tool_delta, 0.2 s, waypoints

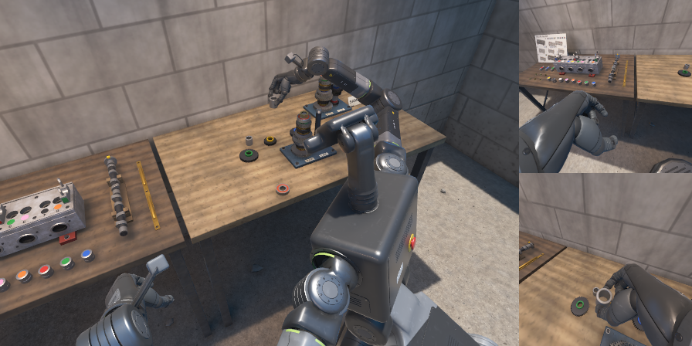R 24 590 1049, -44 86 -24, -49 0 87, 14, tips 15 26 124, 16 67 125, 6 45 63, -10 42 56, -22 42 51. L -234 587 303, 28 87 42, 83 0 -55, 26, tips 15 -18 125, 15 -75 125, 7 -43 74, -10 -40 66, -22 -39 59. Base. Camera 842, -3 67 74, 100 5 0

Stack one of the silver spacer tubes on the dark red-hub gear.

R450474472499500503486t502517495i502483495r500500500l501499501 L500500500500500500499t500500500i500501500m500500500r500500500l500500499 B500500500
